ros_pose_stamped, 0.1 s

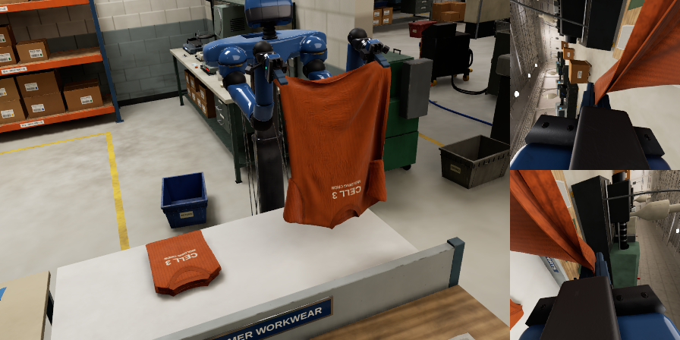R 707 -190 1613, 93 0 -38, 38 0 93, 7. L 707 225 1613, 93 0 -37, -37 -1 -93, 7. Base. Camera 2102 -709 2022, -86 24 -45, 31 95 -8
right_pose: {position: {x: 0.7069, y: -0.1897, z: 1.6132}, orientation: {x: 0.586, y: 0.587, z: 0.394, w: 0.396}}
right_gripper: {position: 0.0069}
left_pose: {position: {x: 0.7067, y: 0.2246, z: 1.6129}, orientation: {x: -0.587, y: 0.584, z: -0.398, w: 0.395}}
left_gripper: {position: 0.0071}
base: {forward: 0.0000, left: 0.0000, turn_left: 0.000}

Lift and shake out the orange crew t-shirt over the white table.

right_pose: {position: {x: 0.7083, y: -0.1941, z: 1.6121}, orientation: {x: 0.587, y: 0.586, z: 0.394, w: 0.395}}
right_gripper: {position: 0.0000}
left_pose: {position: {x: 0.7080, y: 0.2203, z: 1.6130}, orientation: {x: -0.586, y: 0.584, z: -0.398, w: 0.396}}
left_gripper: {position: 0.0000}
base: {forward: -0.0063, left: 0.0378, turn_left: -0.014}
